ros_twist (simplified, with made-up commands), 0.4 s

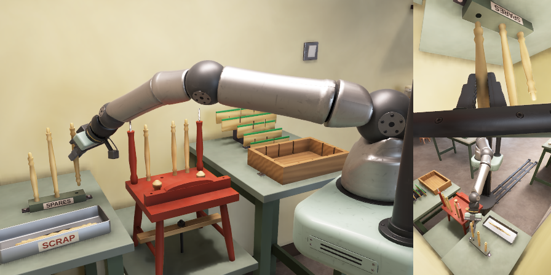R 872 253 160, 72 19 -66, -26 97 0, 15. Base. Camera -215 820 585, 65 -70 -30, -74 -68 -1

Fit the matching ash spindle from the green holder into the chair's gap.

twist: {linear: {x: -0.185, y: -0.051, z: 0.072}, angular: {x: 0.00, y: -0.01, z: -0.21}}
gripper: {position: 0.000}
cmd_vel: {linear: {x: 0.000, y: 0.000}, angular: {z: 0.000}}
